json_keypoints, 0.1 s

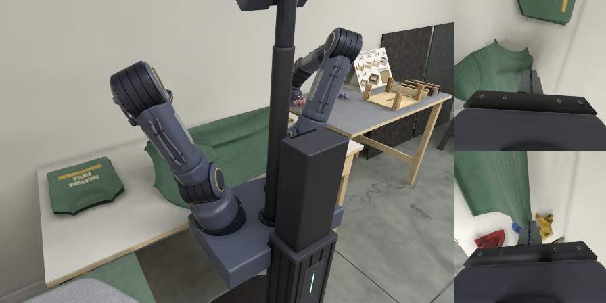R 425 -419 1095, 53 1 -85, 85 1 53, 3. L 418 213 1096, 53 1 -85, 85 1 53, 3. Base. Camera -560 478 1589, 74 -44 -50, -52 -85 -3
{"right": {"points": [361.5, -420.2, 1196.3, 415.3, -419.2, 1088.4, 435.0, -418.9, 1100.7]}, "left": {"points": [354.1, 212.1, 1197.6, 428.0, 213.1, 1102.4, 408.3, 212.9, 1090.0]}, "base": [0.0, 0.0, 0.000]}

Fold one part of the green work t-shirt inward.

{"right": {"points": [361.8, -420.1, 1196.3, 416.9, -419.2, 1089.3, 433.8, -419.0, 1099.9]}, "left": {"points": [354.3, 212.3, 1197.7, 426.8, 213.5, 1101.6, 409.9, 213.3, 1090.9]}, "base": [0.3, 0.0, 0.000]}
